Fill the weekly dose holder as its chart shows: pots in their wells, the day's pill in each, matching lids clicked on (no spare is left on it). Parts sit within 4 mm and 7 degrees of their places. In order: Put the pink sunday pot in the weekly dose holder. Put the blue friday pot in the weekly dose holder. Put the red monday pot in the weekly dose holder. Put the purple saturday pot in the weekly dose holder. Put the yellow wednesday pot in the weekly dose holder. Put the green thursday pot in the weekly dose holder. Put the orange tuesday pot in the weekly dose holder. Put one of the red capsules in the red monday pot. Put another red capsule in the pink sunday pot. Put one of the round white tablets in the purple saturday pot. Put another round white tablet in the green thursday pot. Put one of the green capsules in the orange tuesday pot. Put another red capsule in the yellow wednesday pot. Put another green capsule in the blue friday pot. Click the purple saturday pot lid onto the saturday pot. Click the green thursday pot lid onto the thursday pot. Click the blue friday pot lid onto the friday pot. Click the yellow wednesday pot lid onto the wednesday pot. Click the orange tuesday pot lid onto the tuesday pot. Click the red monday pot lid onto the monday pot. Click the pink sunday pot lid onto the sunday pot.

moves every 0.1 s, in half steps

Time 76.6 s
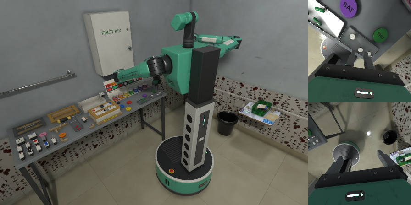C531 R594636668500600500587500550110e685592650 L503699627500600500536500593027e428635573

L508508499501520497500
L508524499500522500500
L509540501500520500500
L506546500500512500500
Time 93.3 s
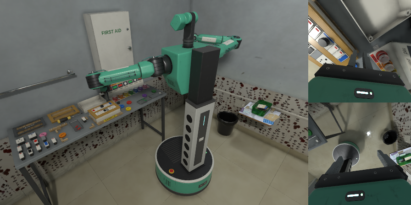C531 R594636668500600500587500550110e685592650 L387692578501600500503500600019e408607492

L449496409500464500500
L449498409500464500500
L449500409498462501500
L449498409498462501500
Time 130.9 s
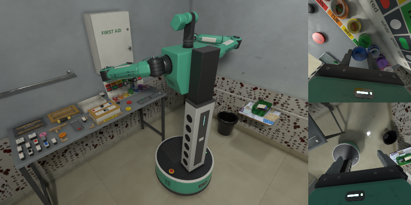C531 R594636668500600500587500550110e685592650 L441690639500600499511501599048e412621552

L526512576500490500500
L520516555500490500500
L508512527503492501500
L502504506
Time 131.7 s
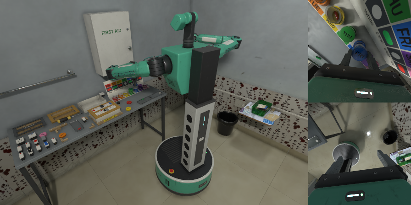C531 R594636668500600500587500550110e685592650 L446693652500600500504500600048e418624564

hold
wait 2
L499508496
L499518496
L499518498
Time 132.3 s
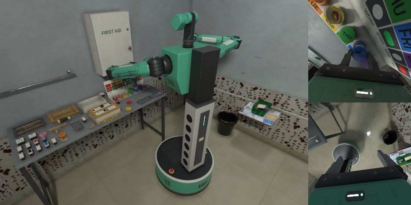C531 R594636668500600500587500550110e685592650 L445695652500600500504500600048e418624564

L499508498
L499502498
hold
hold
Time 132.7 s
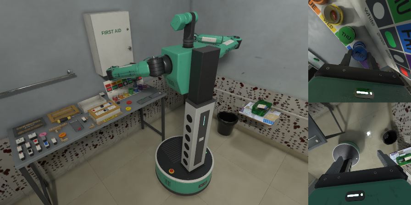C531 R594636668500600500587500550110e685592650 L445696652500600500504500600048e418625564

L501506497
L501514497
L500516496
L499516496
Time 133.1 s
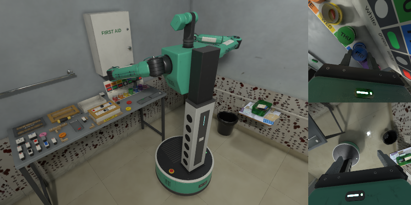C531 R594636668500600500587500550110e685592650 L446699652500600500504500600048e419626564

L499516498
L500518500
L501518497
L501524497
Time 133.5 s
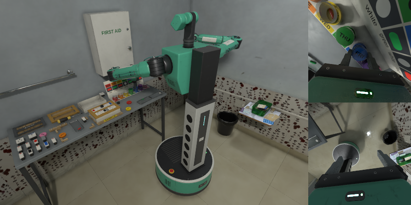C531 R594636668500600500587500550110e685592650 L446701652499600501504499600048e419627564

L499526498
L499522498
L501508497
L501492497
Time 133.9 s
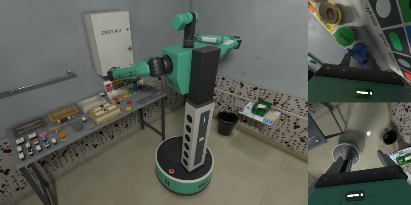C531 R594636668500600500587500550110e685592650 L445701652500600500504500600048e419627565

L501488497
hold
L500492496
hold
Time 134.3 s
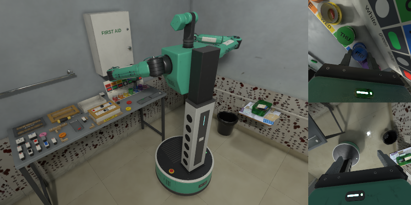C531 R594636668500600500587500550110e685592650 L446700652500600500504500600048e419627564

hold
hold
L499502498
L501506497500500500510
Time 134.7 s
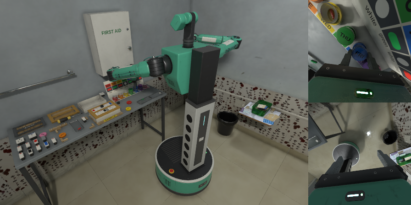C531 R594636668500600500587500550110e685592650 L445700652500600500504500600048e419627564

L501506497500500500509
hold
L499498498
L499492496
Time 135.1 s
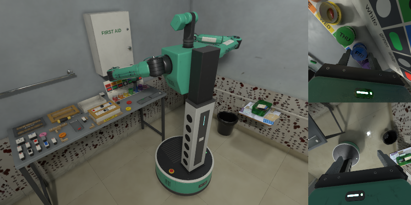C531 R594636668500600500587500550110e685592650 L446701652500600500504500600057e419627564

L499470492
L499448481
L494452447
L491470411
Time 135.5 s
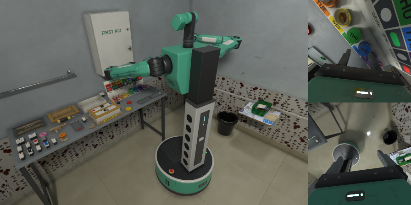C531 R594636668500600500587500550110e685592650 L445692644499600500504500600057e415623559

L488486395
L489494390
L491500390
L491500392e477480410
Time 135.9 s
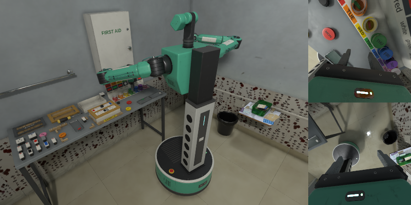C531 R594636668500600500587500550110e685592650 L443691621499600501504499600057e408621539

L489500392
L489498392
L491500392
L489498392
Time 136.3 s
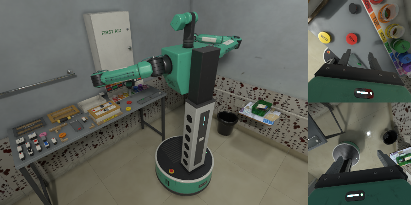C531 R594636668500600500587500550110e685592650 L441691598499600500504500600057e405616517

L489498392
L490500394499500498500
L490504394
L492510398
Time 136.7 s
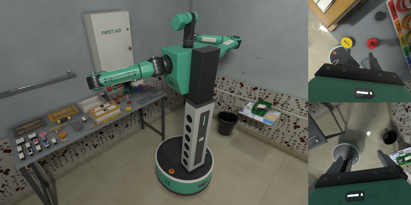C531 R594636668500600500587500550110e685592650 L438692575500600500504500600057e407610494

L494524414
L494536436
L497528465
L499514487
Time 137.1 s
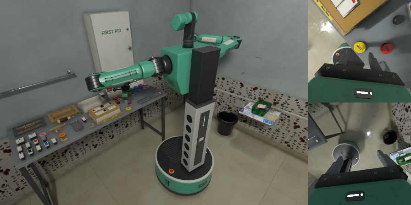C531 R594636668500600500587500550110e685592650 L437697564500600500504500600057e411606482

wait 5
L502498499
hold
hold
L502500499
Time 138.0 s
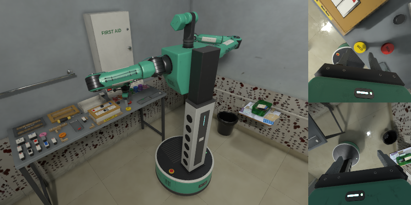C531 R594636668500600500587500550110e685592650 L437698564500600500504500600057e411606482

hold
L502504499
L502528499
L500552500
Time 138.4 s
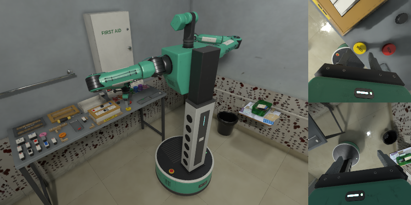C531 R594636668500600500587500550110e685592650 L438702564500600500505500600057e411607484

L500558500
L500550500
L501528497
hold
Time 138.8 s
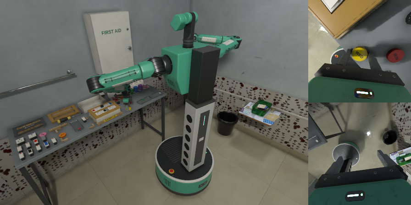C531 R594636668500600500587500550110e685592650 L437711564500600500504500600057e410612487

L502498499
L502498499501500502482
hold
L499500498500500500500
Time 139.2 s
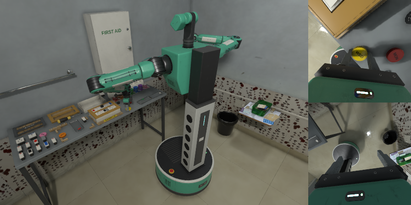C531 R594636668500600500587500550110e685592650 L438711564500600500505500600047e410612487

hold
hold
hold
L501470502
L498440507
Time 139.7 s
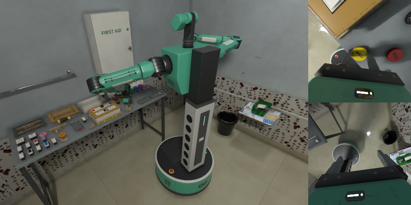C531 R594636668500600500587500550110e685592650 L437709564500600500504500600047e410611487

L494420524
L492418544e492486518
L486434568e485498549
L481456587
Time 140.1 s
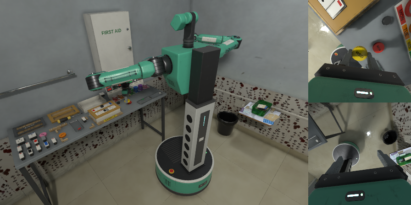C531 R594636668500600500587500550110e685592650 L435693574500600500504500600047e408608490

L478478597
L477492599
L477498599
L477498599
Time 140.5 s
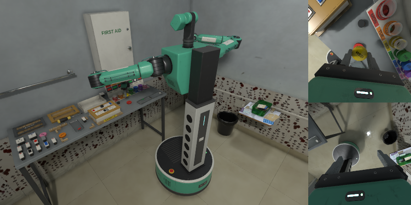C531 R594636668500600500587500550110e685592650 L430690595500600500504500600047e405613508

L477498599
L478500601
L478502601
L478504597e511508592
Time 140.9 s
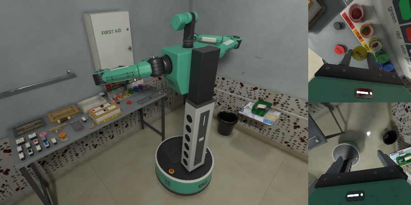C531 R594636668500600500587500550110e685592650 L425690618500600499504501600047e406618528

L482510580e513510577
L488516556e513514555
L493512526e508508531
L496502506
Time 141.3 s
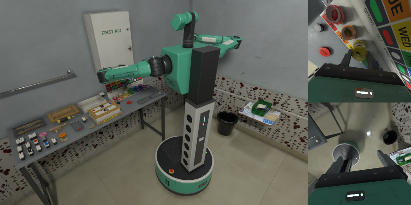C531 R594636668500600500587500550110e685592650 L422693631500600500504500600047e408619540

hold
hold
L501510497
L500520496
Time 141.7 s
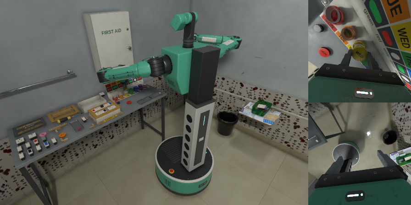C531 R594636668500600500587500550110e685592650 L422694631500600500504500600047e408619540

L499518496
L499508498
hold
hold
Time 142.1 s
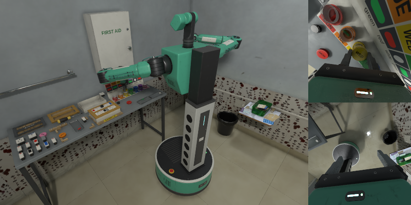C531 R594636668500600500587500550110e685592650 L422697631500600500504500600047e408621541

hold
L503502497
L503506497
L503508497
L501510497
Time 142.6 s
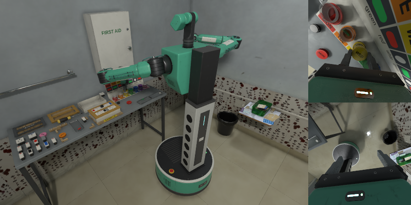C531 R594636668500600500587500550110e685592650 L422698630500600500504500600047e409621541

L501512497
L499514498
L499516498
L501518497
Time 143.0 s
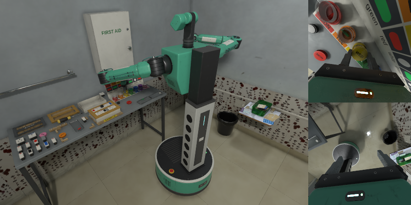C531 R594636668500600500587500550110e685592650 L422701630500600500504500600047e409622541

L501522497
L501528497
L501528497
L501526497
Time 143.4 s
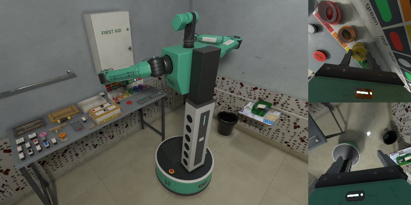C531 R594636668500600500587500550110e685592650 L422701630499600500504500600047e409623541

L501510497
L501496497
L501492497
L501490497
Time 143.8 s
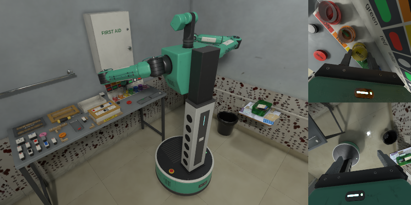C531 R594636668500600500587500550110e685592650 L422701630500600499504501600047e409623541

hold
hold
hold
hold
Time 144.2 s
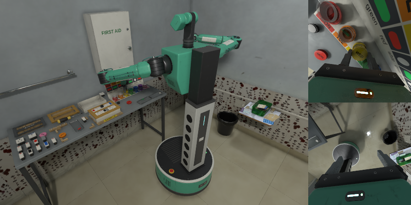C531 R594636668500600500587500550110e685592650 L422700630500600500504500600047e409622541

L500504500
L500510500500500500510
L500508500500500500509
hold
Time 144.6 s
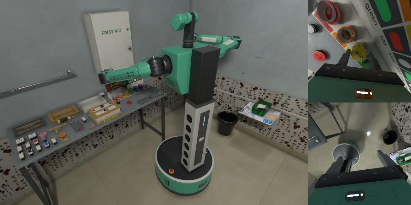C531 R594636668500600500587500550110e685592650 L422702631500600500504500600056e409623541

hold
L500494496
L500470494
L497444493
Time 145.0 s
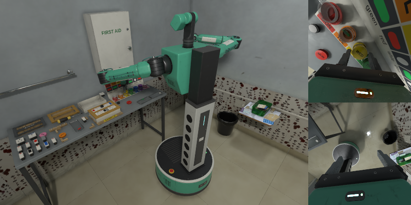C531 R594636668500600500587500550110e685592650 L422698630500600500504500600056e409622541

L491422482
L486414469500502500500
L476426451500514500500
L469446439499526498500
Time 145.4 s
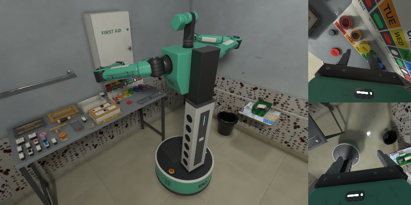C531 R594636668500600500587500550110e685592650 L418681622500600500511500599056e406615532

L462466427499530498500
L459484417500532500500
L456494412500532500500
L455498408500530500500
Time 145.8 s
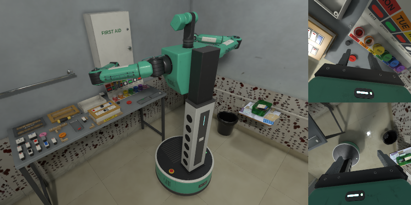C531 R594636668500600500587500550110e685592650 L409678605500600500534500594056e404610515

L453500409500528500500
L454500411500526500500
L456502410500526500500
L458506416500526500500
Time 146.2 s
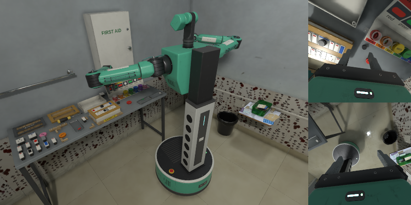C531 R594636668500600500587500550110e685592650 L399679585500600500553500585056e407606496

L469510439500524500500
L483514464500518500500
L493510483498510501500
hold
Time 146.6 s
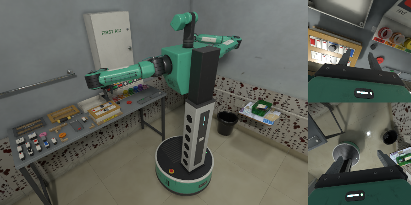C531 R594636668500600500587500550110e685592650 L395681578500600499562500578056e409605489

L502498499500500500500
hold
hold
B501507503
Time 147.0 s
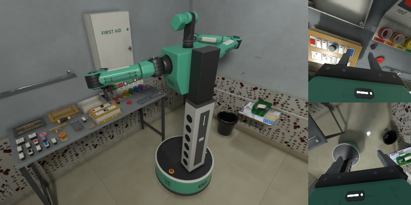C531 R594636668500600500587500550110e685592650 L395681578500600500562500579056e409605488

B503518509
B505531516
B506543522
B507552526
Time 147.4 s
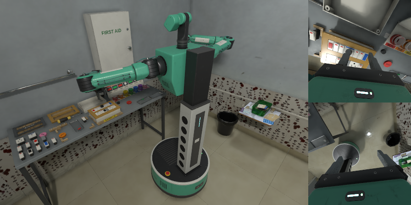C531 R573636664500600500584500555110e668592651 L380681563500600499557500582056e399605477

B507559529
B508562532
B508563532
B507560531
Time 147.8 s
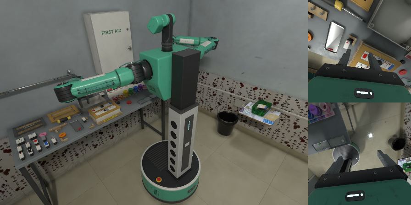C531 R536636653500600500578500562110e633592649 L353681534501600500549500587056e381605451

L502498499 B507555529
B506548525
B505538520
B504527514
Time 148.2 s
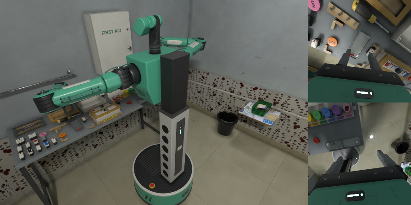C531 R509635642501600500574499568110e605592645 L335682511501600500543500590056e369605429

B502514507
hold
hold
hold
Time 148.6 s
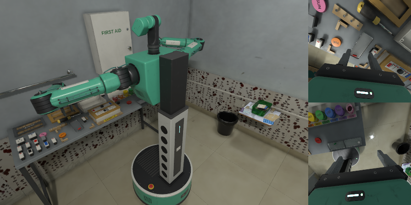C531 R508636642500600500573500568110e601592644 L334681510500600500543500590056e367605425

hold
hold
hold
hold
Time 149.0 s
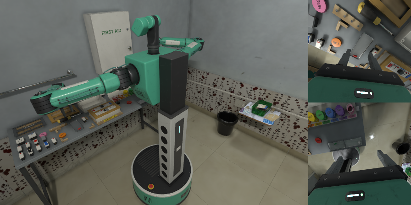C531 R507636641500600500573500568110e600592644 L334681509501600500543500590056e367605425

hold
L499506475
L493518449
L488528427
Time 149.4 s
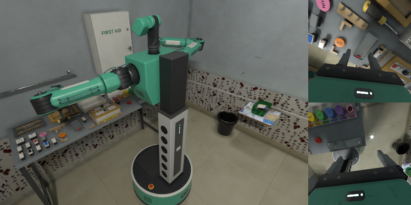C531 R507636641500600500573500568110e600592644 L333684502501600500543500590056e369604422

L486534415501500502503
L485540413
L487544419
L490546433
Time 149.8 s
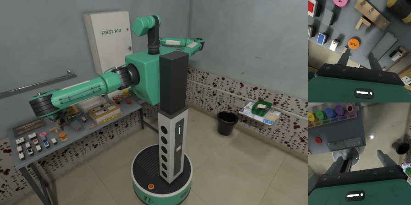C531 R507636641500600500573500568110e600592644 L330693484500600500543500590059e375601413

L493544449
L496530469
L499512487
L501500497
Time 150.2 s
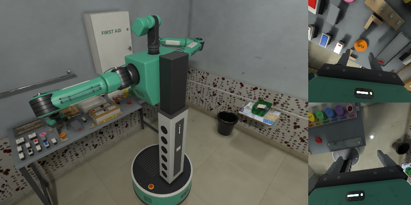C531 R507636641500600500573500568110e600592644 L329699479500600500543500590059e376600412

L502498499
hold
hold
L492524507
L484548515
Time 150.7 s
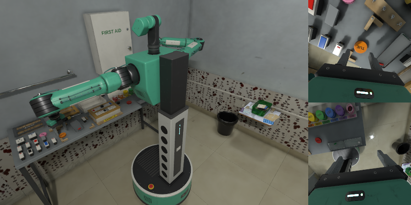C531 R507636641500600500573500568110e600592644 L327703480500600500543500590059e375601413

L489554511
L497544503
L502526499
hold
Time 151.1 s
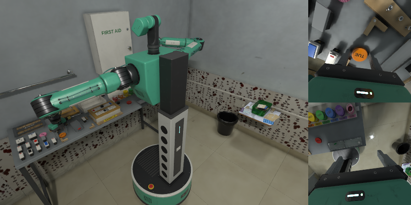C531 R507636641500600500573500568110e600592644 L326711481500600500543500590059e372605417

hold
L502496499500498500479
hold
L502498499
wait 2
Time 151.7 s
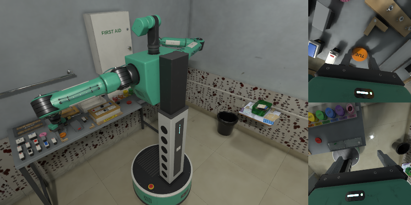C531 R507636641500600500573500568110e600592644 L326711481500600500542500591047e372605417

hold
L503468503
L507438508
L515418522
